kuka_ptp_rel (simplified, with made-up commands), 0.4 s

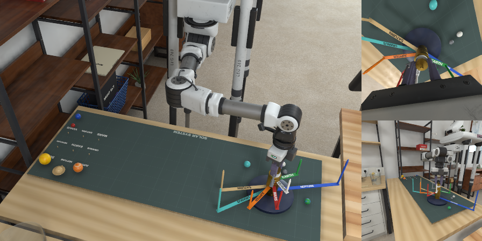R joints 2 92 -86 87 -88 94 -164, 669 377 147, 1 1 -100, -93 36 0, 29. Torso joints 642. Base. Camera 1542 305 1086, -72 -21 -66, -29 96 0

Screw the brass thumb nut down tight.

PTP_REL {A1 -0.15, A2 0.14, A3 -0.17, A4 -0.50, A5 0.48, A6 0.09, A7 10.35}
GRIP(0.4)
